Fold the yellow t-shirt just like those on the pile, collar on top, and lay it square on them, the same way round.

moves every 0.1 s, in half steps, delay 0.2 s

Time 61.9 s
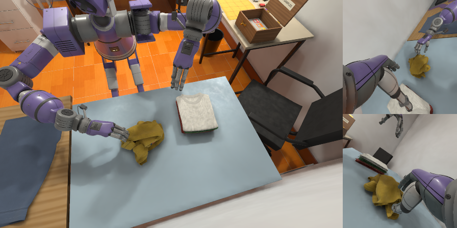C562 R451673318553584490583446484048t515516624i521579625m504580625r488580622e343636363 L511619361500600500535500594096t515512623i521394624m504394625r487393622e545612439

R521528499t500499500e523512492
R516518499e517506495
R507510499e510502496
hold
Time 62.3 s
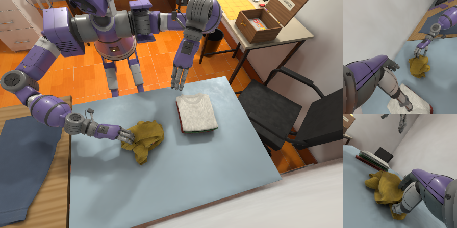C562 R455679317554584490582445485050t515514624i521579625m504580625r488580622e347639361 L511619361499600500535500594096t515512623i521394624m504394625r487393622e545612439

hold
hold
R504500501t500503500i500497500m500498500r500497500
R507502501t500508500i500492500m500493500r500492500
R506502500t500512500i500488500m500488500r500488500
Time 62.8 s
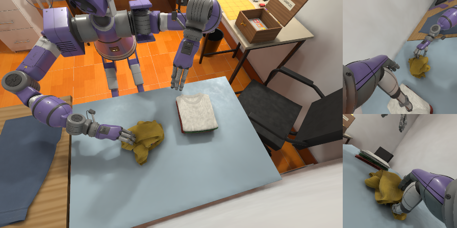C562 R455679317554584490582445485050t515514624i521579625m504580625r488580622e348639361 L512619361499600500535500594096t515512623i521394624m504394625r487393622e545612439

Rt500511500i500488500m500489500r500488500
Rt500510500i500495500m500490500r500495500
Rt500503500i500495500m500495500r500495500
Rt500503500m500496500
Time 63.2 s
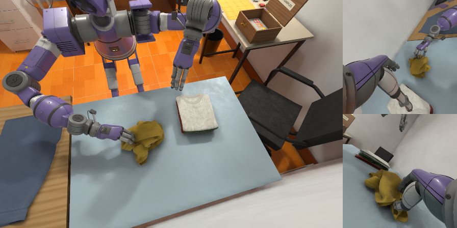C562 R456679317554584490582445485025t515526625i521566626m504568625r488567622e348639361 L512619361499600500535500594096t515512623i521394624m504394625r487393622e545612439

Rt501512496i500491498m500497499r500493500
Rt503526490i499485494m500493497r500494500
Rt504532485i499481492m500490496r500495500
Rt503525488i499485494
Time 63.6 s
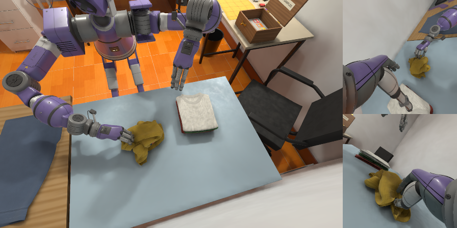C562 R456679317554584490582445485010t516536623i521559624m504562625r488561622e348639361 L512619361499600500535500594096t515512623i521394624m504394625r487393622e545612439

Rt504522489m500495498r500498500
Rt504520489i500483493m500495498r500497500
Rt505521488i500481492m500494498r500496500
Rt504522488i499481492m501493498
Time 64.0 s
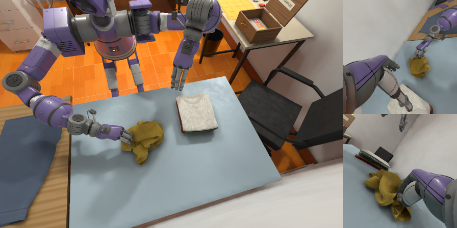C562 R456679317554584490582445485000t514547619i519556624m504556622r488557622e348639361 L512619361499600500535500594096t515512623i521394624m504394625r487393622e545612439

Rr500497500
Rt502509495i495492497m500495499r500497500
Rt502508496r500497500
Rt500477511i498511505m500506504r500499500
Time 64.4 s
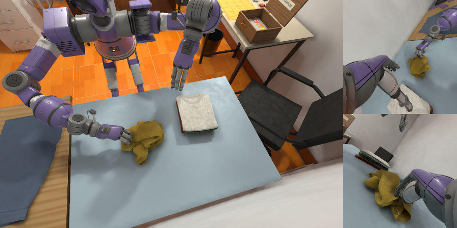C562 R456679317554584490582445485000t516561613i524544620m505551622r488553622e348639361 L512619361499600500535500594096t515512623i521394624m504394625r487393622e545612439

Rt503482511i501505504m501500503r500495500
Ri502505504m502498502
Rt502484509i500500502m501496501
Rt502486508i500497500m501495500
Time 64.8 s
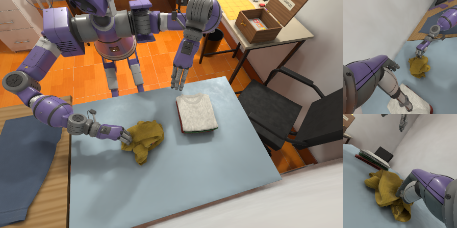C562 R456679317554584490582445485000t513559616i521550624m503552625r488549622e348639361 L512619361499600500535500594096t515512623i521394624m504394625r487393622e545612439

Rt501488507i499496499
Ri499495498
Rt501489505
Rt502493502i498490497m501494497
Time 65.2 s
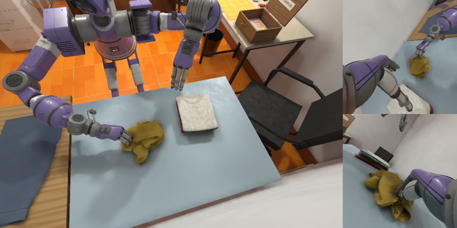C562 R456679317554584490582445485000t514558619i523553626m503550627r488547622e348639361 L512619361499600500535500594096t515512623i521394624m504394625r487393622e545612439

Rt503507495i497482492m501490494
Rt505519487i496475488m502486492
Rt507521486i497475487
Rt508520487i499477488
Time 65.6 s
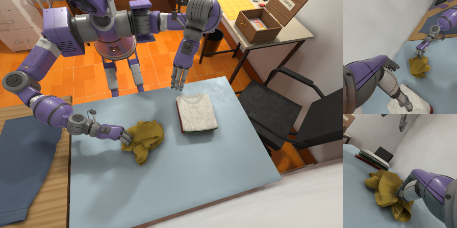C562 R456679317554584490582445485000t512558618i519549625m502548626r488547622e348639361 L512619361499600500535500594096t515512623i521394624m504394625r487393622e545612439

Rt507519488
Ri497479489
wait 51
R499484504500502500500 L500500503497502500500
R494466508500504497500 L501500507496504501500
R491450511499506496500 L504500510491504503500
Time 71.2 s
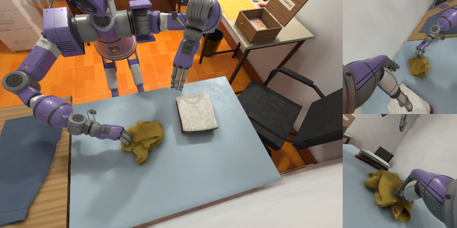C562 R456679317553584490582446484000t513559617i521547625m503548626r488547622e348638361 L511619361500600500535500594096t515512623i521394624m504394625r487393622e546613439

R494468508 L504500507
R500488503
hold
R500500500t503495504i499495498m501497498r500502500
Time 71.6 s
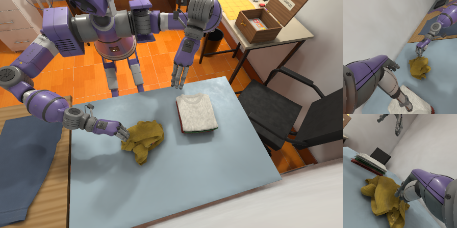C562 R455671319555583487581444482000t513559617i521547625m503548626r488547622e345632362 L512619362498600495537505593096t515512623i521394624m504394625r487393622e546614442

Rt502493505i500498498m501500498r500504500
Rt501490506i500500498m501501499
Rt500488506i500499497
Ri500499498
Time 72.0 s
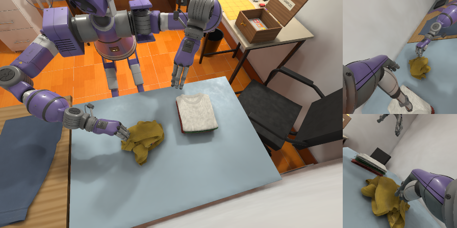C562 R455671319555583488581444482000t514558619i523550625m503550626r488549622e345632362 L512619362498600496537505593096t515512623i521394624m504394625r487393622e546614442

Rt499486505i500499499m500499499
Rt498482506i501501501m500500499
Rt498483505
Rt498483505
Rt497484504i501501501
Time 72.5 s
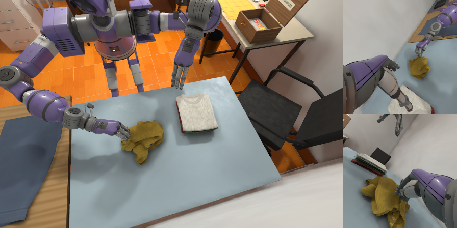C562 R455671319555583488581444482000t514558620i524550624m503551626r488551622e345632362 L512619362498600496537505593096t515512623i521394624m504394625r487393622e546614442

Rt497488503i501499500m500499500
R494490503t497487504i502501501m500501500r500501500 L490504493500498500500
R487478504t496485504i502503501r500502500 L478512483500494500500
R476464507t496478505i501511502m500508501r500508500 L459520470500492500500
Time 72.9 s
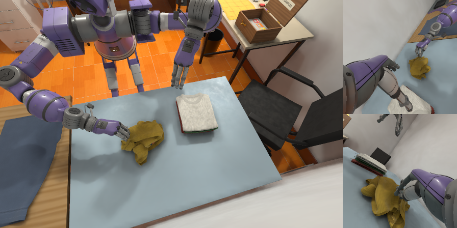C562 R455671319555583488581444482000t514556619i525549624m503550625r488551622e345632362 L512619362498600495537505593096t515512623i521394624m504394625r487393622e546614442

R469454511t496481505i501509502m499505501r500502500 L448526461500488500500t500499500i500501500m500501500r500501500
R462448512t496481504i501508501m500508501r500506500 L442532458499486501500
R457450514500502500500t500495501i500502500m501502500r500501500 L442536458497486500500i500503501m500502500r500502500
R455454514500504500500t501494500i498505500m501506500r500507500 L444536460497486500500t500498501m500503500r500503500
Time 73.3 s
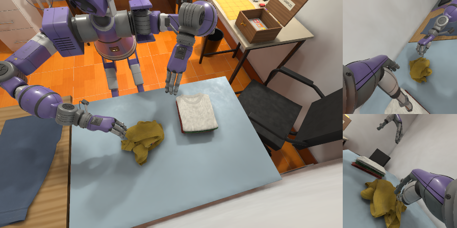C562 R450663321555583487581444482003t511538624i526558626m502556626r488556622e338625365 L503623355498600496530505595096t515511623i521395624m504394625r488394622e544614434

R450456512501504499500t502500500i499502500m501501500r500501500 L444536460497486500500t500495501i500505501m500502500r500501500e482494456
R448458512501504499500t502495500i498505500m500506500r500506500 L444540460499486501500t500496501i500503500m500501500r500504500
R443458511500506500500t502499500i498500500m500501500r500501500 L445540461497486500500t500491502i500503501m500501500r500506500
R440460511500506500500t501494500i498505500m500506500r500507500 L445544461497486500500t500498500i500501500r500501500
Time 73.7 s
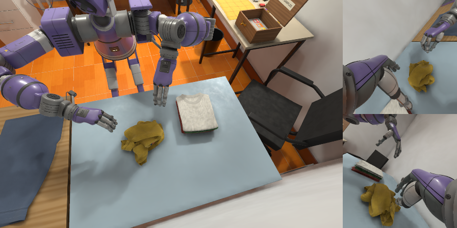C562 R439653324555582486580443480013t512533624i525561626m504560626r488560622e328620371 L491632346499600494520506598094t515508624i521400626m504397625r488396622e541613424

R439462512500506500500t501499500i498500500m500501500r500501500 L447542463497486500500t500496500i500504500m500505500r500504500
R433466512501504499500t501494500i499506499m500506499r500506500 L447544463497486500500m500505500r500505500
R429468511501504499500t501500500i499500499m500500499r500501500 L447546463497486500500t500497499i500503499m500505500r500505500
R439474509500504500500t501495500i499506500m500506500r500506500 L456540470499488501500t500496500i500504500m500505500r500505500
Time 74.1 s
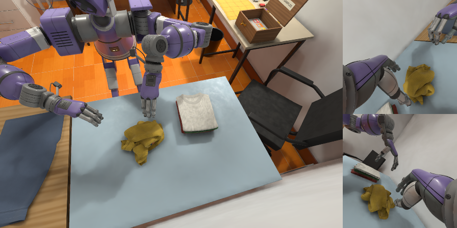C562 R426644326554582483579443476020t514529624i522564626m504565626r488565622e318618381 L479641338499600493509507599086t515502625i521403626m504400625r488401622e535615413

R453480507500504500500t501490500i499510500m500510500r500510500 L468530478499490501500m500505500e475500469
R476490504t501485500i499515500m500515500r500515500 L483516489t500497500m500501500e489500486
R493496501t500483500i500517500m500517500r500516500 L493506496t500491500i500505500m500501500e494498494
Rt500486500i500513500m501514500r500513500 Lt500499500i500499500e499500499
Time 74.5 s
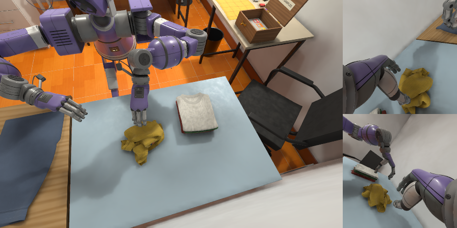C562 R414639328554582482578442474037t515521624i521573625m503573625r488574622e312619389 L470648332500600492501508600077t515498625i521408626m504406625r488407622e530616406

Ri500508500 Lt499502500i500499500m500503500
Rm500503500 Lm500502500
hold
R499500499 Lt500501500
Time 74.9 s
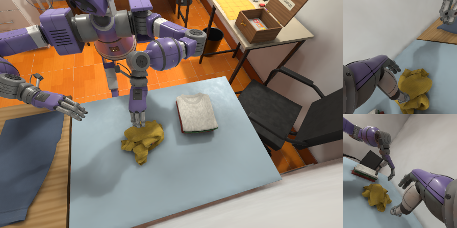C562 R414639328554582482578443474068t515505625i521589625m504589625r488589622e312619389 L470649332500600492501509600074t515496625i521408626m504407625r488408622e530616406

R497500500
R494498500499502501500
R492496500e497490508
R489494500499502504500e497484508
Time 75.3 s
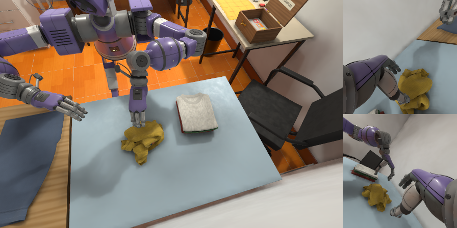C562 R413639328554582482578443474070t515505624i521589625m504589625r488589622e312619389 L470649332500600491501509600075t515498625i521408626m504408625r488408622e530616406

R487492498499502504500e496486510
R484492498499504504500e496488510
R480492497499504504500e493492513
R479492498499504504500e493486515
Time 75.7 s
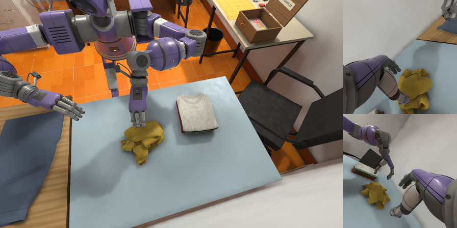C562 R411638328552583480579444473070t515505624i521589625m504589625r488589622e311616391 L470649332499600491501509600075t515498625i521408626m504408625r488408622e530617406

R476492498499504504500e491490517
R473488498497506506500e490488521
R472488500499506504500e490490521
R470486501499506504500e491492520
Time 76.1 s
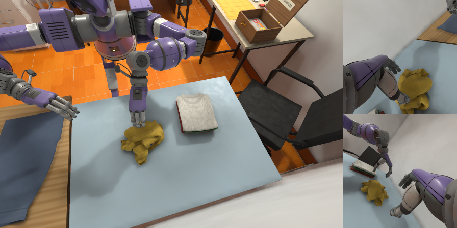C562 R406636327549584477579446471070t515505624i521589625m504589625r488589622e309613395 L470649332499600491501509600075t515498625i521408626m504408625r488408622e530617406

R470488501499506504500e490494521
R469488500499508501500e490494524
R467486501499508501500e488498525
R469486503500506500500e490498524
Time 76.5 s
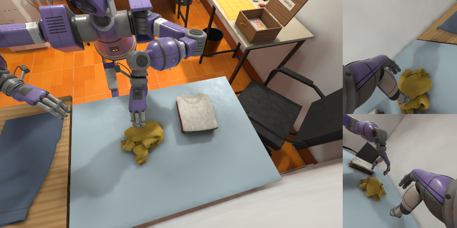C562 R399633327545585474579448468070t515505624i521589625m504589625r488589622e307612400 L470649332499600491501509600075t515498625i521408626m504408625r488408622e530616406

R470488504500506500500e490500524
R473490504500506500500e490506521
R476490507501506499500e490508521
R477490508501506499500e491510520
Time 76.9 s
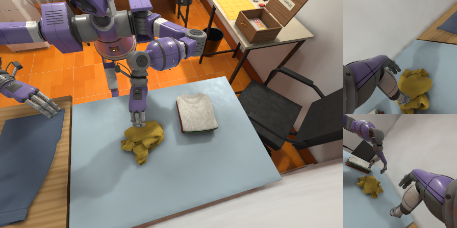C562 R393630328544585471577448464070t515505624i521589625m504589625r488589622e305613405 L470649332499600491501509600075t515498625i521408626m504408625r488408622e530616406

R482490507500504497500e493512515
R484490507501502496500e494514511
R487492507501502496500e494514511
R491494508501502496500e497516506
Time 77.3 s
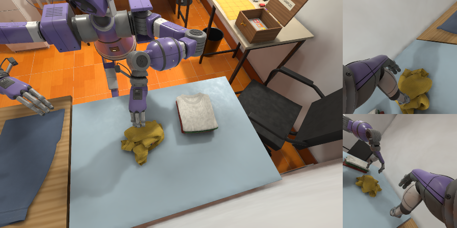C562 R388628329545584470575446461070t515505624i521589625m504589625r488589622e303616408 L470649332499600491501509600075t515498625i521408626m504408625r488408622e530616406

R496494507501500496500e496514507
R500494508501498496500e497514503
R500496508e497512503
R503494509500498497500e499514496
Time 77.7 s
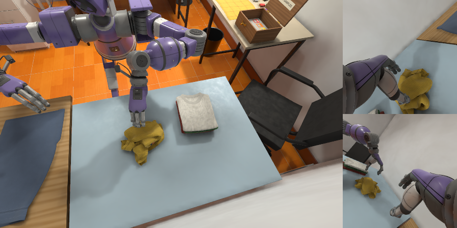C562 R387627331547583471573444460070t515505624i521589625m504589625r488589622e302619410 L470649332499600491501509600075t515498625i521408626m504408625r488408622e530616406

R506494509500496497500e500514494
R507494507501496499500e500512494
R507496507501496499500e500508494
R510496507
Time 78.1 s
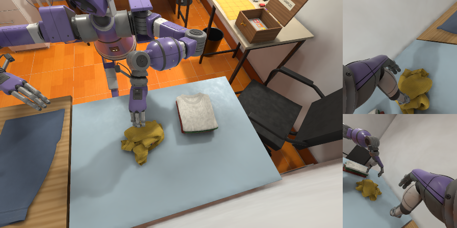C562 R388626333550582472573443462070t515505624i521589625m504589625r488589622e302622409 L470649332500600491501509600075t515498625i521408626m504408625r488408622e530616406

R508496506501498499500
R508494506501496499500
R507496504
R506496503500498500500
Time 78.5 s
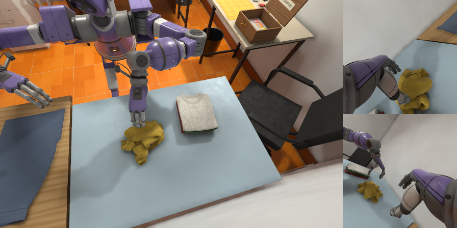C562 R390625334551582474573443463070t515505624i521589625m504589625r488589622e303623408 L470649332500600491501509600075t515498625i521408626m504408625r488408622e530617406

R506496503
R506498503500498500500e500498500
hold
R501500501
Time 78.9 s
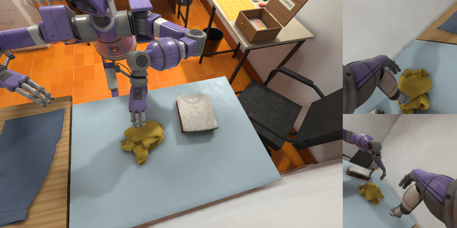C562 R391624335551582475574443464070t515505624i521589625m504589625r488589622e303624407 L470649332500600491501509600075t515498625i521408626m504408625r488408622e530616406

hold
hold
hold
L492508497499498499500
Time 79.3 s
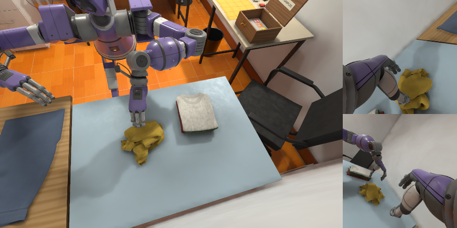C562 R391624335552582475574443464070t515505624i521589625m504589625r488589622e303624407 L470649332500600491501509600075t515498625i521408626m504408625r488408622e530616406

L480518494497494500500
L469530491494492500500
L462538490494490500500
L462542490493490499500
